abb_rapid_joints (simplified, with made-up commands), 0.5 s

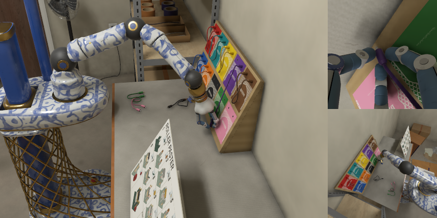R joints -4 64 -39 76 65 40 -60, 688 -186 54, 37 -4 -93, 93 4 37, 16, tips 0 -19 146, 14 5 147, -13 5 146. Torso joints 586. Base. Camera 326 -1332 963, 10 81 -57, 99 -13 -1
MoveAbsJ [-4.5,63.9,-39.4,76.1,64.8,39.6,-60.4], v10, fine, tool0;
g_MoveTo 16.2;
Set_thumb [0.0,-19.2,146.4];
Set_index [14.1,5.1,146.8];
Set_middle [-13.3,5.0,146.3];
Set_torso [586.4];
Set_base [0.0,0.0,0.0];

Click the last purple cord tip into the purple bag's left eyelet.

MoveAbsJ [-4.4,64.5,-39.4,75.2,64.8,39.7,-59.9], v10, fine, tool0;
g_MoveTo 31.6;
Set_thumb [0.0,-19.0,146.3];
Set_index [17.7,20.0,147.1];
Set_middle [-19.9,18.8,148.9];
Set_base [-0.1,0.0,0.0];
